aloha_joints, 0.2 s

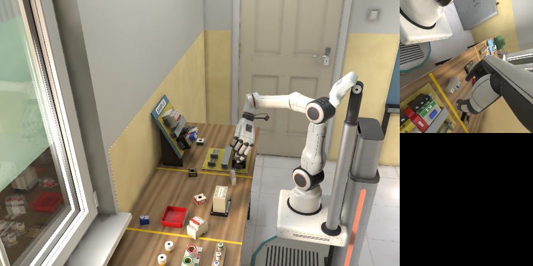R joints 38 -9 118 2 107 165, 419 -105 143, 44 4 -90, -29 95 -10, 45, tips 21 21 176, 21 112 178, 9 62 105, -14 57 93, -31 56 84. Torso joints 329. Camera 183 1550 1215, 22 -84 -49, -97 -24 -3
[0.662, -0.157, 2.054, 0.028, 1.874, 2.871, 0.33, 0.021, 0.021, 0.176, 0.021, 0.112, 0.178, 0.009, 0.062, 0.105, -0.014, 0.057, 0.093, -0.031, 0.056, 0.084, 0.329]

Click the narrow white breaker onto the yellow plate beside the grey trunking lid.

[0.621, -0.120, 2.092, 0.054, 1.896, 2.830, 0.33, 0.021, 0.021, 0.176, 0.021, 0.112, 0.178, 0.009, 0.062, 0.105, -0.014, 0.057, 0.093, -0.030, 0.055, 0.084, 0.329]
